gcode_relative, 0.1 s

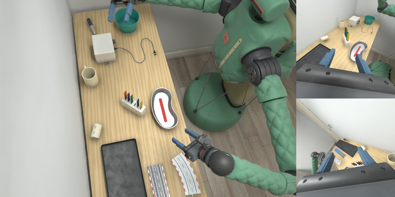R 768 39 516, 41 83 -39, 72 -55 -41, 74. L 596 503 281, 43 -75 -50, -90 -42 -16, 64. Camera 820 757 1255, -12 -42 -90, -98 21 3

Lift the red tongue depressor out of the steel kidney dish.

T1 G91 G1 X-8.5 Y5.1 Z10.6 A-0.8 B3.3 C1.7 S33.9
T2 G91 G1 X1.0 Y-18.8 Z-16.3 A1.7 B2.1 C-3.4 S50.5
